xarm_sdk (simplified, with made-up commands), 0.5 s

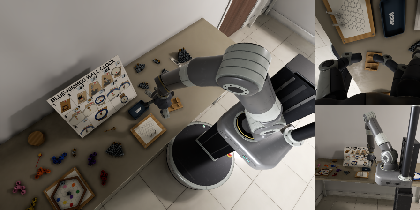R 263 -368 112, 0 0 -100, -23 -97 0, 28, tips 0 -27 157, 30 124 157, 0 24 160, -30 124 157. Base. Camera 595 -91 1049, -32 -29 -90, -78 62 8
arm.set_servo_cartesian([263.1, -367.6, 111.6, 180.0, 0.1, -13.4])
arm.set_gripper_position(154)
arm.move_thumb(0.0, -26.6, 157.4)
arm.move_index(30.3, 124.5, 157.0)
arm.move_middle(0.0, 24.3, 160.1)
arm.move_ring(-30.3, 124.3, 157.0)
base.move(0.0, 0.0, 0.0)

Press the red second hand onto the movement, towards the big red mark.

arm.set_servo_cartesian([261.8, -368.7, 111.5, 180.1, -0.1, -13.4])
arm.set_gripper_position(155)
arm.move_thumb(0.0, -27.4, 157.9)
arm.move_index(30.3, 124.6, 156.9)
arm.move_middle(0.0, 24.7, 160.5)
arm.move_ring(-30.3, 123.8, 157.5)
base.move(16.0, 0.6, 4.5)
